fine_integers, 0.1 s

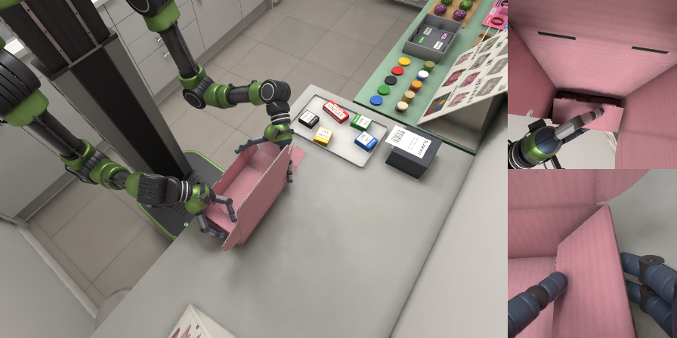R 562 -87 50, 82 0 -58, 6 -99 9, 38, tips 0 -29 143, 12 27 147, -12 26 145. L 525 124 63, 4 -81 -59, 99 10 -6, 126, tips 0 97 131, 12 -100 130, -12 -95 133. Base. Camera 850 -193 844, -38 33 -87, 76 64 -9
56229,-8737,4969,27421,1430,14161,3827,0,-2877,14296,1152,2709,14736,-1151,2610,14455,52498,12355,6309,15532,17594,-8474,12610,0,9685,13100,1151,-10023,12994,-1152,-9520,13345,0,0,0

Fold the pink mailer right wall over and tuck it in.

56381,-8687,4975,27415,1476,14033,3936,0,-2950,14313,1151,2726,14720,-1151,2676,14447,52642,12032,6026,15588,17605,-8676,12610,0,9230,13372,1152,-9799,13224,-1152,-9518,13299,3,6,3
